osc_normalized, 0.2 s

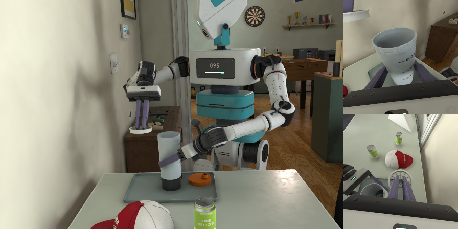R 627 -78 282, 56 27 -78, 43 -90 0, 13. L 534 -19 121, -4 -86 -51, -100 5 0, 85. Base. Camera 1534 699 603, -80 -55 -23, -56 83 -5

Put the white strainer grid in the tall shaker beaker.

[-0.218, 0.156, 0.015, 0.021, -0.029, -0.137, 1.00, 0.000, 0.000, 0.000, 0.000, 0.000, 0.000, -0.12, 0.000, 0.000, 0.000]
